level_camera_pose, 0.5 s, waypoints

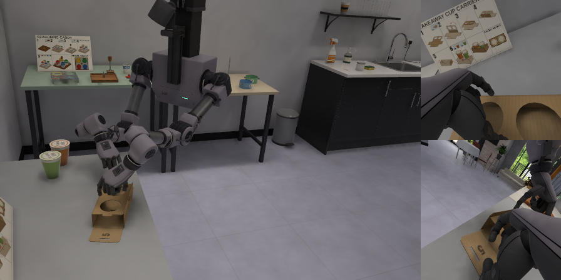R -337 782 1312, 16 99 -4, 57 -12 -81, 16, tips 16 25 109, 23 68 110, 5 44 74, -11 40 66, -27 37 60. L -299 751 1110, -10 97 20, 84 -2 54, 50, tips 15 -2 124, 24 -90 126, 5 -43 74, -11 -40 66, -27 -38 60. Base. Camera 855, 4 42 91, 100 -9 0
R416695578516599496557488419016t500500500i500500500m500500500r500500500l500500500 L425688527490597520584498554050t500500500i500500500m500500500r500500500l500500500 B500500500

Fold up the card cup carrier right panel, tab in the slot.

R416700578515599496557488419017t500499499l500500499 L425688528490597520584498554050l500501499
